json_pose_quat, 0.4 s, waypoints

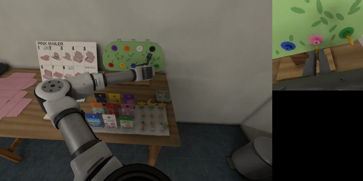R 905 -35 904, 86 -3 -50, -3 -100 0, 8. Base. Camera 252 2 1342, 72 2 -69, 3 -100 0
{"arm": {"position": [0.905, -0.035, 0.904], "rotation": [0.008, 0.866, -0.012, 0.499], "gripper": 0.008}, "base": [0.000, 0.000, 0.000]}

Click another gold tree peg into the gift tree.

{"arm": {"position": [0.914, -0.037, 0.902], "rotation": [0.005, 0.869, -0.007, 0.495], "gripper": 0.000}}
